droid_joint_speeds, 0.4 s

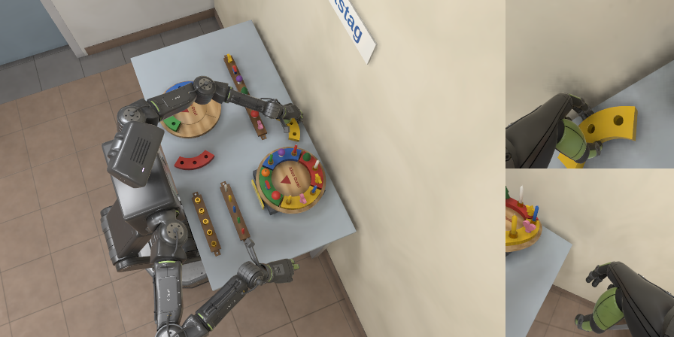R joints 59 111 -64 132 69 -49 44, 352 -431 234, 5 -1 -100, 99 -15 5, 60, tips 15 9 125, 24 84 126, 6 84 125, -10 40 66, -21 39 60. L joints 72 20 -96 50 51 -43 57, 684 173 23, 2 0 -100, -100 -10 -2, 43, tips 15 -18 124, 23 -76 125, 6 -76 125, -10 -40 61, -21 -40 55. Torso joints 454. Base. Camera 182 -558 1712, 14 33 -93, 93 -38 1

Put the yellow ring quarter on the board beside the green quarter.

[0.00, 0.00, -0.01, 0.00, -0.01, 0.01, 0.00, 0.37, 0.000, 0.000, 0.000, 0.000, 0.000, 0.000, 0.000, 0.000, 0.000, 0.000, 0.000, 0.000, 0.000, 0.000, 0.000, 0.14, 0.10, -0.06, 0.22, 0.06, -0.11, 0.06, 0.70, 0.001, -0.002, -0.002, 0.002, -0.003, 0.000, -0.001, -0.003, 0.002, 0.000, -0.002, -0.006, -0.001, -0.003, -0.005, 0.001, 0.000, 0.000, 0.000]
